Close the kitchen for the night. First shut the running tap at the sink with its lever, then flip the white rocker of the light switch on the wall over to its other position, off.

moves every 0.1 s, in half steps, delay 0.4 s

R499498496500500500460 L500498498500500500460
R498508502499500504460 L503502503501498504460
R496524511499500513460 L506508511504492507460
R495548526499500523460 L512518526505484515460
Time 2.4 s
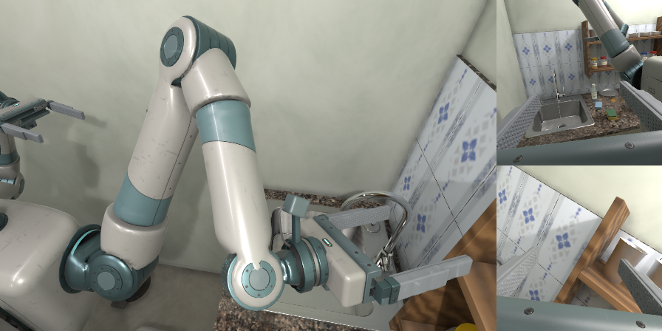C541 R568593311596507529529466411128e481545360 L372611411594507465466493406128e278684426

R494572540497502535460 L519528541509478523460
R497596552497504542460 L524534552510472528460
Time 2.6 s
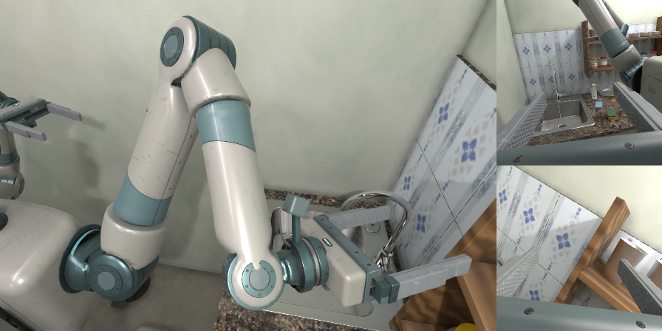C541 R568593311596507529529466411110e481545360 L372611411594507465466493406092e278684426

R503612561496504548460 L527538558509470533473
R512622563498504547483 L528540562507466533500
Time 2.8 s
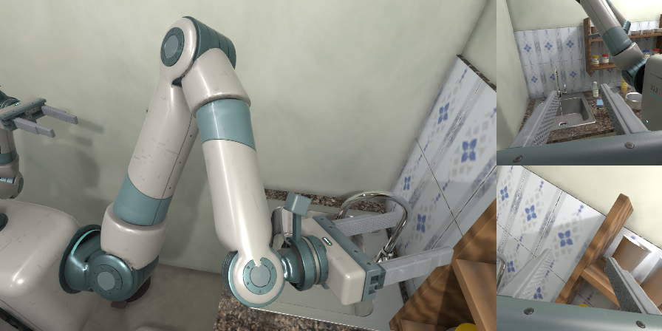C541 R568595312595511529531467411072e481545361 L373612412594510468468493405053e277683426

R520628563498504546500 L530542563507466533500
R525630560499504541500 L533544567505464532500
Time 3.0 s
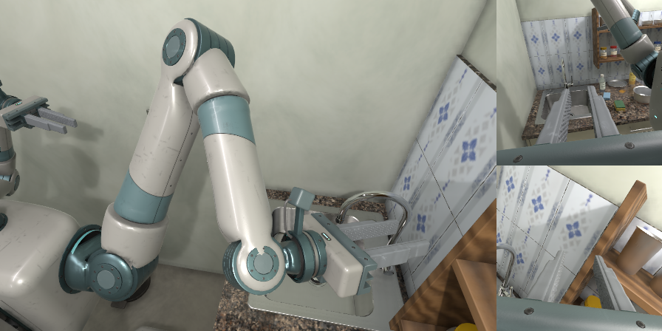C541 R567601315594521528533470411032e480547365 L375614416595517474475494403013e275680427

R532628561498506537500 L533546569504462530500
R535626560499506533500 L534548572502460528500
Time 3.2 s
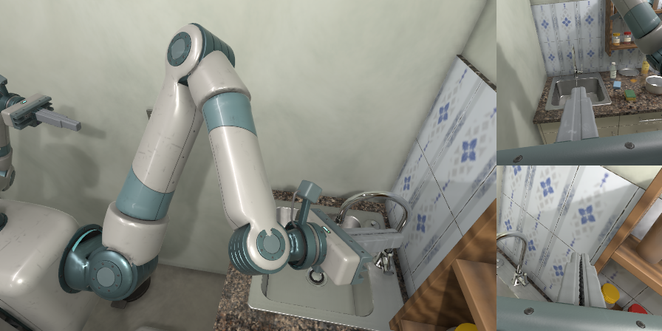C541 R568611321590534527536473411000e480550372 L377618421595527483484494401000e273675428

R535626560499506531500 L535548574502460526500
R537624559500506529500 L535550576499458525500
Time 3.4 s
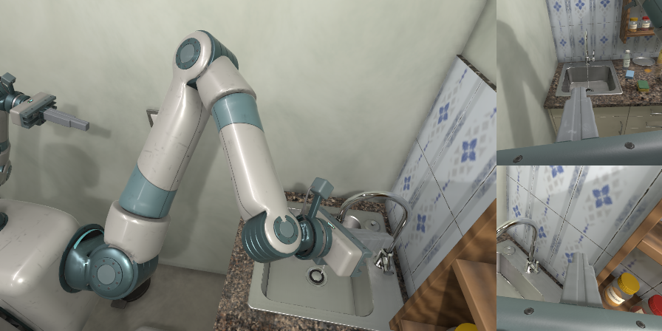C541 R570625328584548525539479410000e482558381 L381622428592538496497495400000e271667431

R537624559502506526500e531576547 L535550578498458521500
R539622559501506524500 L538552580498456519500
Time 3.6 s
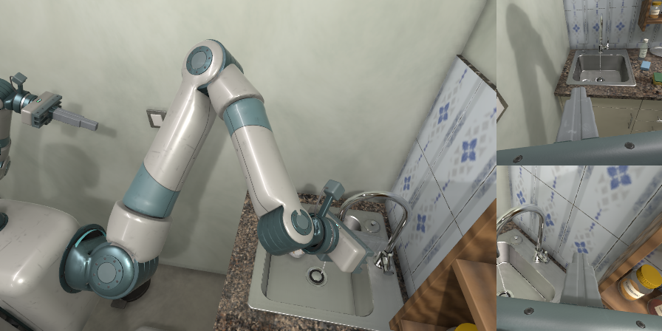C541 R573633332580554524539482410000e484560383 L383625433590544503506496400000e272664431

R541622557501506522500 L539554584498454517500
R543620556502508520500 L541554585497454513500
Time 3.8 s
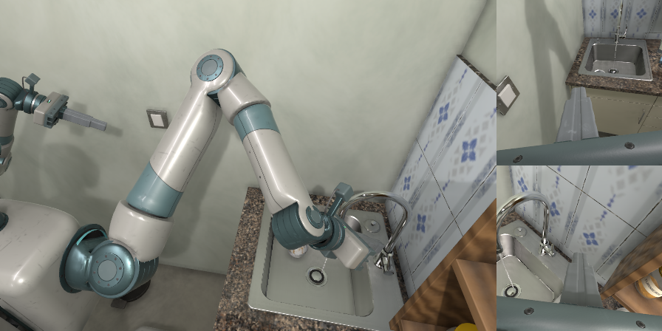C541 R577646339575563522539486409000e488569390 L387631441584552516521497402000e275659435

R543620556502508518500 L541556587496454511500
R543618556502508518500 L541554587497452507500
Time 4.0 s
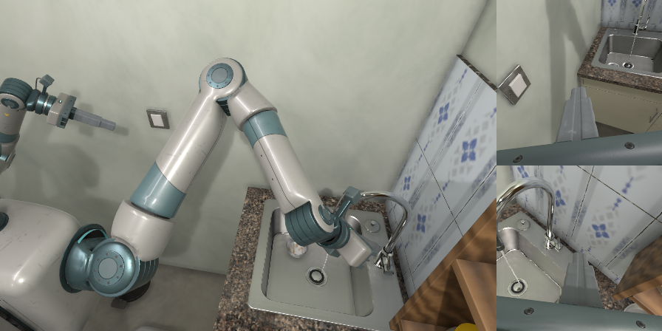C541 R580654343571567521538488408000e489572391 L389634446579556523530498405000e277658436

R545618556501508516500 L542554589499452504500
R547616555503508514500 L539552588500456502500
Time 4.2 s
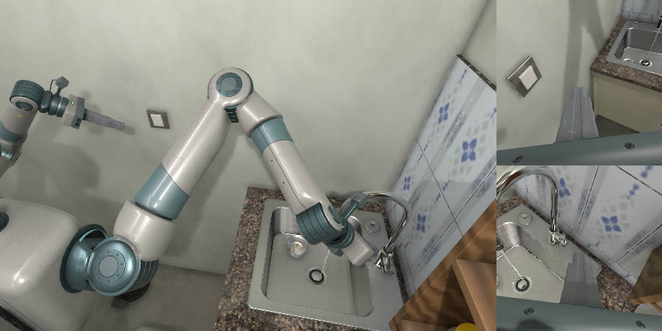C541 R583665348567572520537491408000e492579394 L393639454573560533542499409000e281656438

R549616555503508512500 L537546588502462502500
R554608550503506512500 L529536580502472500500
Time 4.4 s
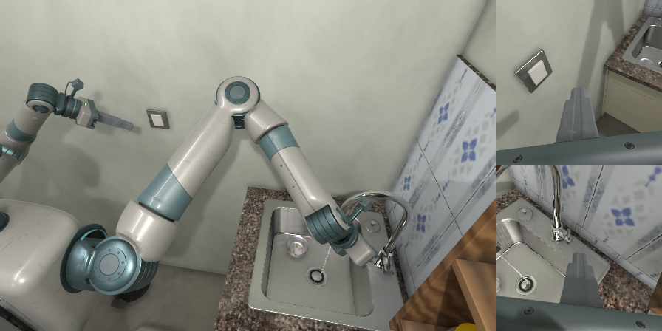C541 R588678354563576518535494406000e497588397 L398645463564563543557499418000e290656441

R556596543502506510500 L520524565502482500500
R554574531 L511512541
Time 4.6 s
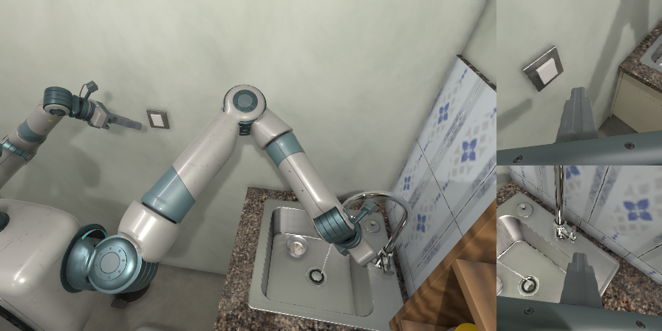C541 R593688359559579517533496406000e500593398 L401650471557564551567499426000e296657442

R547548520 L502504520
R533526509502502500500
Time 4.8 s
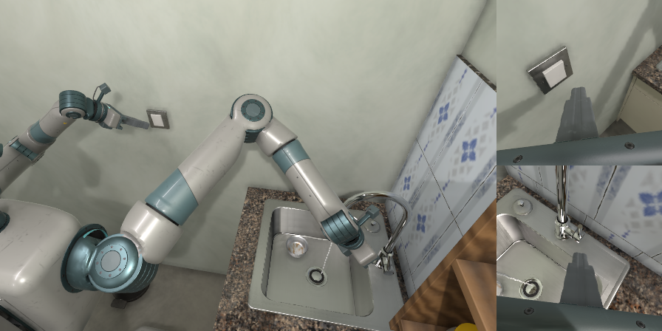C541 R596696362558580517531497405000e502597398 L404653477552564556573500432000e298658443

hold
hold
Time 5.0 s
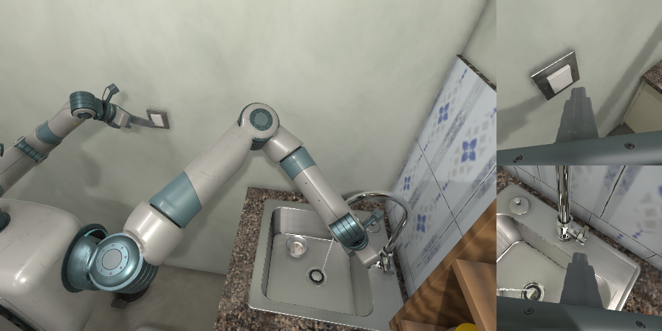C541 R601705366555582516529499404000e506602397 L406655482550564559576500435000e302659443

R500496498500500500500
hold
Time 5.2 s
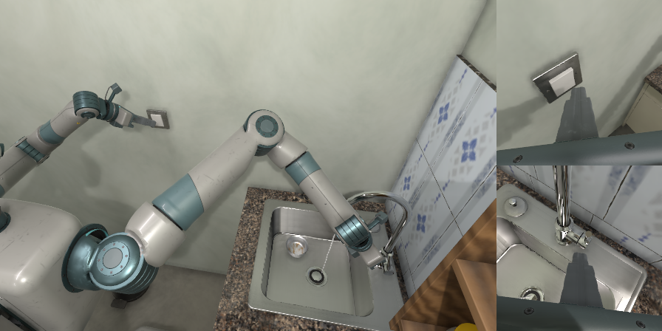C541 R606709368555582516529499404000e509606396 L407655484549564559577500436000e303659443

hold
hold
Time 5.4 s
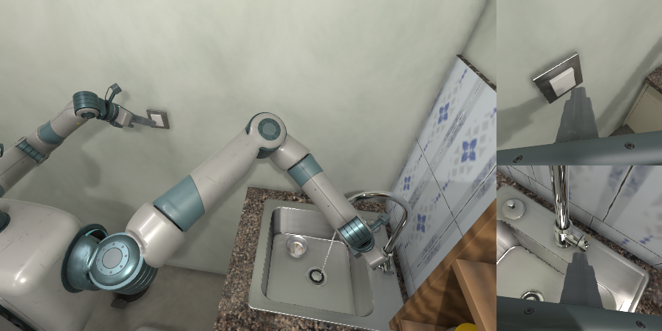C541 R607710368555582516528500404000e510607395 L406655484549564559577500436000e303660443

hold
hold
